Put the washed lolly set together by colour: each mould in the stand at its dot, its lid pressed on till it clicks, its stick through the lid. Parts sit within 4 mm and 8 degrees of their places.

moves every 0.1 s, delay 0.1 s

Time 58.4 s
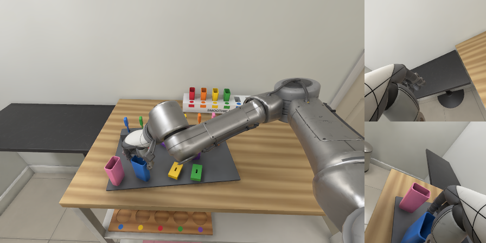C539 R466615339500600500409500542031t513517634i516582636m507547580r489543571e576562351 L377555323500600500532500405104t509510633i525388635m507387635r489387631e348536223 E482539

R512468510500504500500t501524495i503476494m500500496r500500497e511472499
R521460519500507500500t502528494i503475493r500500497e522463496
R530461529500509500500t502531493i503472492m500500497r500500497
R536467535500511500500t502530493m500500497r500500497
R540472539500513500500t503530493m500500497r500500497
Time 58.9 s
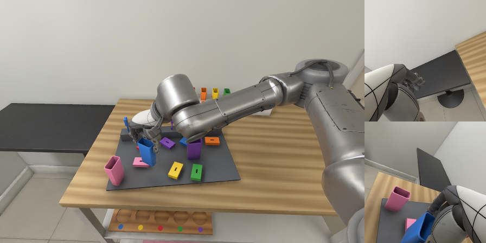C539 R474599347500600500413500550029t513517634i516579635m507547576r489544568e585548349 L377554323500600500532500405104t509510633i525388635m507387635r489387631e348536223 E482539

R541477540500513500500t502530493m500500497r500501497
R541481540501513500500t502530493i505472492m500500497r500501497
R542484541501513500500t502530493m500500497r500501497e526486483
R542486542500513499500t502530493m500500497r500501497e524486484
R542487542500514499500t502530493m500501497
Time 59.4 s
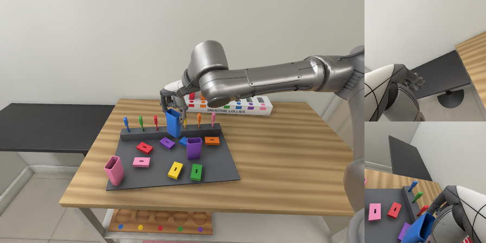C539 R495588369500600500428500569029t513518634i517580635m507548571r489545563e603538340 L377555323500600500532500405104t509510633i525388635m507387635r489387631e348536223 E482539

R543490542501514500500t502530493r500501499
R543491542501514500500t502530493
R543492542501514499500t502530493
R542494541501514499500t503530493
R542495542501514500500t503530493e505497495
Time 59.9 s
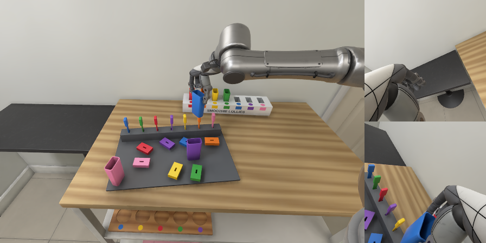C539 R517583392500600499447500585030t513518634i517580635m507549568r489546561e612535332 L377555323500600500532500405104t509510633i525388635m507387635r489387631e348536223 E482539

R542497542500513500500t503530493
R543498542501513499500t503530493
R543500542501514499500t503530493
R542502542501514499500t503530493
R541504542501514500500t503530493
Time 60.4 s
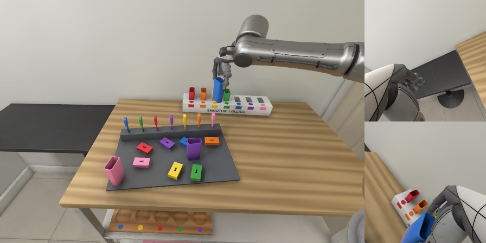C539 R540581415500600499470501595030t513518634i517580635m507549568r489546561e614535331 L377555323500600500532500405104t509510633i525388635m507387635r489387631e348536223 E482539

R541506542501514500500t503530493e490505509
R541509541501514499500t503530493
R540514541501513499500t503530493
R537520538501512499500t503530493
R530524530502510499500t503530493
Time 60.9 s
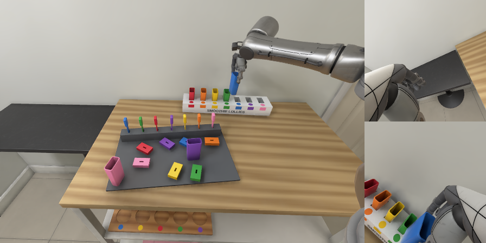C539 R562586438499600499495501600030t513518634i517580635m507549568r489546561e609538335 L377555323500600500532500405104t509510633i525388635m507387635r489387631e348536223 E482539

R521527521502508499500t503530493
R511523511t503530493
R503516504t504530493
R500507500t504530493
Rt504530493
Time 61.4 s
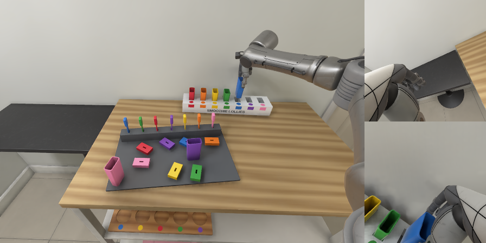C539 R572598448500600500506500600030t513518634i517580635m507549568r489546561e604546339 L377555322500600500532500405104t509510633i525388635m507387635r489387631e348536222 E482539

Rt504530493
Rt504530493
Rt504530493
Rt504530493
R499499498t504530493
R498499498t504530493
R499499498500501500500
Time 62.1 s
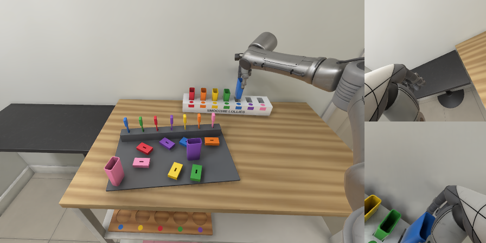C539 R572599448500600500506500600030t513518634i517580635m507549568r489546561e604546339 L377555323500600500532500405104t509510633i525388635m507387635r489387631e348536223 E482539

hold
hold
R501502500499501500500
R501505500499502500500
R501507499
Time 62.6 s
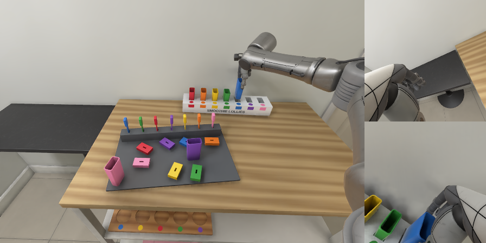C539 R572599448500600500507500600030t513518634i517580635m507549568r489546561e604546340 L377555323500600500532500405104t509510633i525388635m507387635r489387631e348536223 E482539

R501507499
R501507499
R500507499
R500504499
hold
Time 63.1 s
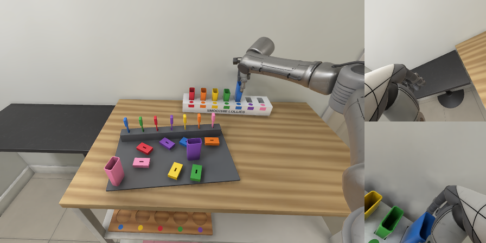C539 R572604449500600499509501600030t513518634i517580635m507549568r489546561e603548340 L377555323500600500532500405104t509510633i525388635m507387635r489387631e348536223 E482539

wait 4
R501498498
hold
hold
R500499499
hold
R500503499
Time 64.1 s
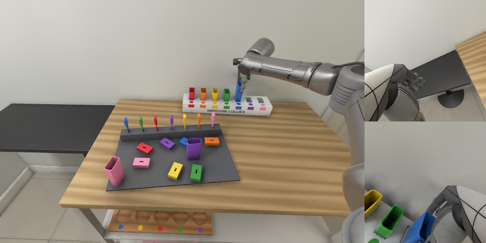C539 R572604449500600499509501600030t513518634i517580635m507549568r489546561e604549340 L377555323500600500532500405104t509510633i525388635m507387635r489387631e348536223 E482539

R500511499e495502503
R500518499e496507503
R500520499e496511503
R501518498
R500512498
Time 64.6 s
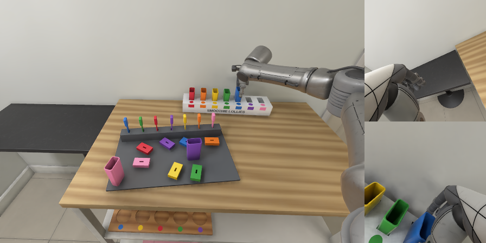C539 R572612449500600499509501600030t513518634i517580635m507549568r489546561e603551340 L377555323500600500532500405104t509510633i525388635m507387635r489387631e348536223 E482539

R499506499
hold
hold
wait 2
Rt507530493i502472492
Rt503515498i500485497
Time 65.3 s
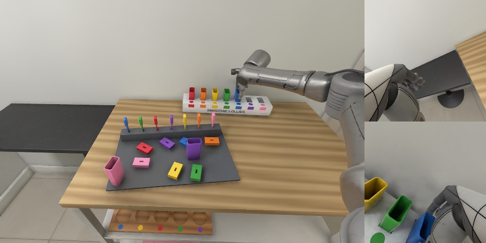C539 R572614449500600499509501600030t513518634i517580635m507549568r489546561e603553340 L377555323500600500532500405104t509510633i525388635m507387635r489387631e348536223 E482539

R501498499t500499500i501500500
hold
Ri501501500
R500497498t500500499
Rt500499500i500501500
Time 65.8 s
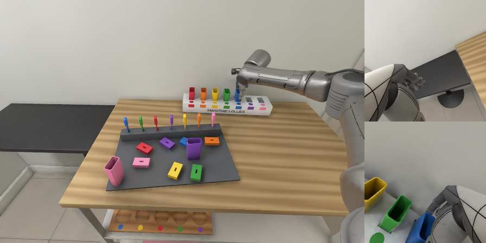C539 R572614449500600499509501600033t513515634i517582635m507549568r489546561e603552340 L377555323500600500532500405104t509510633i525388635m507387635r489387631e348536223 E482539

R500497499t499496500i500505500m500500501
R500497499t499493500i500510500m500499506r500498505
R500493499t499492500i500511500m500498508r500497507
R500485499t498491500i499511500m500498508r500498507
R496478495t499493500i499509500m500500506r500500505
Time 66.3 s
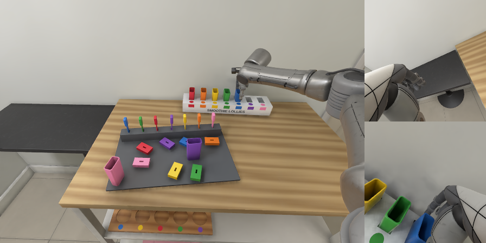C539 R572613449500600499509501600044t512509634i517591635m507547573r489544565e603552340 L377555323500600500532500405104t509510633i525388635m507387635r489387631e348536223 E482539

R490475490r500500504
R479477480500501500500m500501502
R465481469m500500501
R456485460500502500500m500500501e506488495
R451489456
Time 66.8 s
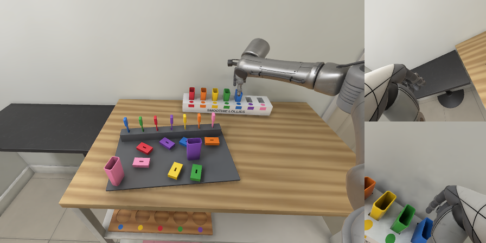C539 R564602441500600500510500600055t511502634i516600635m507547579r489543571e607546338 L377555322500600500532500405104t509510633i525388635m507387635r489387631e348536223 E482539

R450492456499502500500
R450495456
R449496455499501500500
R449497455499502500500e484500511
R450497456e480500513
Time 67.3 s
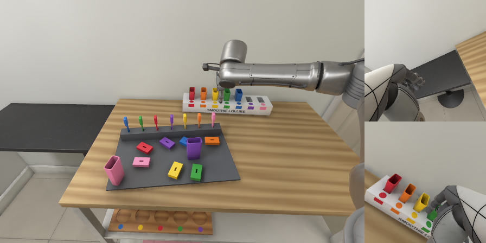C539 R538598418501600501513499599055t511502634i516600635m507547580r489543571e607543338 L377554323500600500532500405104t509510633i525388635m507387635r489387631e348536223 E482539

R450499456499501501500e477500514
R449500455499501501500
R449499455499502500500
R450500455
R450500456499502500500e457504518
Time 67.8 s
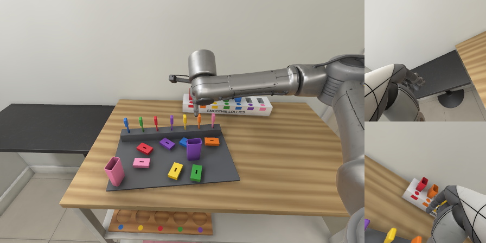C539 R511598395500600501516499599055t511502634i516600635m507547580r489543571e594545345 L377555323500600500532500405104t509510633i525388635m507387635r489387631e348536223 E482539

R449501455e452504517
R450501455499501500500e449502515
R451502455499501500500e444486511
R450501456500502500500e440464507
R451503456500502500500e437465502
